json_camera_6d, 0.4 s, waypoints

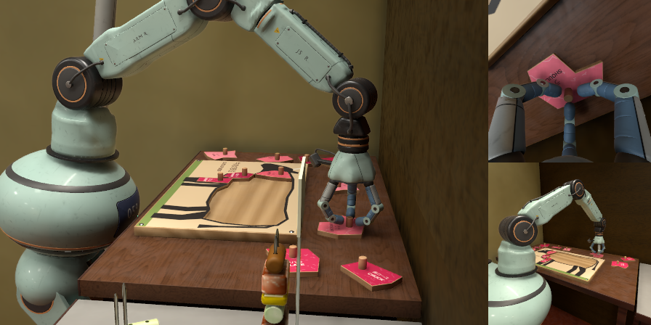R 212 121 1204, 0 97 24, 95 -7 29, 27, tips 0 -22 132, 19 10 133, -19 11 133. Base. Camera 424, 0 -97 -24
{"arm": {"position": [0.212, 0.121, 1.204], "rotation": [-0.301, -0.228, 0.926, 0.954, -0.075, 0.292], "gripper": 0.027, "thumb": [0.000, -0.022, 0.132], "index": [0.019, 0.010, 0.133], "middle": [-0.019, 0.011, 0.133]}, "base": [0.000, 0.000, 0.000]}

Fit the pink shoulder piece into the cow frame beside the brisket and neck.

{"arm": {"position": [0.212, 0.123, 1.205], "rotation": [-0.301, -0.228, 0.926, 0.953, -0.075, 0.292], "gripper": 0.021, "thumb": [0.000, -0.017, 0.133], "index": [0.014, 0.008, 0.133], "middle": [-0.014, 0.008, 0.133]}, "base": [0.000, 0.000, 0.000]}
